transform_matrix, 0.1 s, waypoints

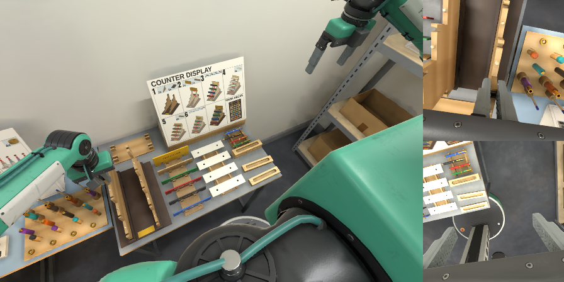R 437 -244 1255, 0 0 -100, 0 -100 0, 110. L 470 476 959, -3 0 -100, -6 100 0, 9. Base. Camera 120 272 1580, 49 -25 -83, -39 -92 5
right matrix: 1.000 0.000 -0.002 0.437 0.000 -1.000 0.000 -0.244 -0.002 0.000 -1.000 1.255; gripper: 0.110
left matrix: -0.998 -0.059 -0.027 0.470 -0.059 0.998 -0.003 0.476 0.027 -0.001 -1.000 0.959; gripper: 0.009
base: 0.000 0.000 0.000

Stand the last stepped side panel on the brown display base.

right matrix: 1.000 0.000 -0.001 0.437 0.000 -1.000 0.001 -0.244 -0.001 -0.001 -1.000 1.255
left matrix: -0.998 -0.058 0.000 0.467 -0.058 0.998 0.004 0.476 0.000 0.004 -1.000 0.948; gripper: 0.000
base: 0.000 -0.001 0.000
